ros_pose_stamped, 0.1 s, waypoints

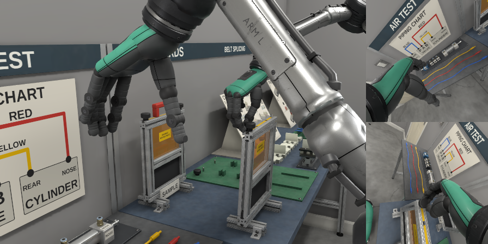R 405 41 274, 0 0 -100, 55 83 0, 0, tips 5 39 121, 23 56 124, 7 50 124, -10 42 56, -22 42 51. L 384 457 359, -1 0 -100, -100 0 1, 96, tips 15 12 123, 21 -106 124, 4 -106 125, -13 -107 122, -28 -104 102. Base. Camera 104 806 465, 51 -83 -21, -85 -52 -2
right_pose: {position: {x: 0.4052, y: 0.0411, z: 0.2739}, orientation: {x: -0.289, y: -0.957, z: 0.002, w: 0.001}}
right_gripper: {position: 0.0000}
right_thumb: {thumb_x: 0.0045, thumb_y: 0.0395, thumb_z: 0.1205}
right_index: {index_x: 0.0229, index_y: 0.0559, index_z: 0.1237}
right_middle: {middle_x: 0.0067, middle_y: 0.0500, middle_z: 0.1243}
right_ring: {ring_x: -0.0102, ring_y: 0.0425, ring_z: 0.0557}
right_little: {little_x: -0.0219, little_y: 0.0417, little_z: 0.0508}
left_pose: {position: {x: 0.3840, y: 0.4573, z: 0.3589}, orientation: {x: 0.707, y: -0.708, z: -0.002, w: 0.001}}
left_gripper: {position: 0.0960}
left_thumb: {thumb_x: 0.0150, thumb_y: 0.0120, thumb_z: 0.1231}
left_index: {index_x: 0.0211, index_y: -0.1057, index_z: 0.1242}
left_middle: {middle_x: 0.0040, middle_y: -0.1062, middle_z: 0.1253}
left_ring: {ring_x: -0.0126, ring_y: -0.1069, ring_z: 0.1215}
left_little: {little_x: -0.0281, little_y: -0.1044, little_z: 0.1022}
base: {forward: 0.0000, left: 0.0000, turn_left: 0.000}

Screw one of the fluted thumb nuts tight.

right_pose: {position: {x: 0.3977, y: 0.0432, z: 0.2734}, orientation: {x: -0.657, y: -0.754, z: 0.004, w: -0.002}}
right_thumb: {thumb_x: 0.0155, thumb_y: 0.0465, thumb_z: 0.1195}
right_index: {index_x: 0.0229, index_y: 0.0520, index_z: 0.1227}
right_middle: {middle_x: 0.0058, middle_y: 0.0423, middle_z: 0.1221}
right_ring: {ring_x: -0.0105, ring_y: 0.0419, ring_z: 0.0563}
right_little: {little_x: -0.0214, little_y: 0.0417, little_z: 0.0507}
left_pose: {position: {x: 0.3802, y: 0.4596, z: 0.3594}, orientation: {x: 0.707, y: -0.707, z: 0.000, w: 0.000}}
base: {forward: 0.0000, left: 0.0001, turn_left: 0.000}
